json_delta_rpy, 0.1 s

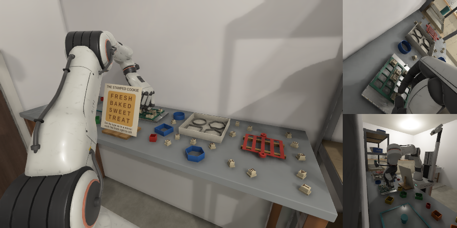R 633 276 851, -16 16 -97, 5 -98 -17, 0, tips 24 50 155, 26 80 157, 9 64 89, -14 61 80, -31 59 72. Base. Camera -25 -268 1189, 81 44 -39, 47 -88 -2

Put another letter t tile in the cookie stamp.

{"arm": {"position": {"x": 1.8, "y": -1.4, "z": 0.3}}}
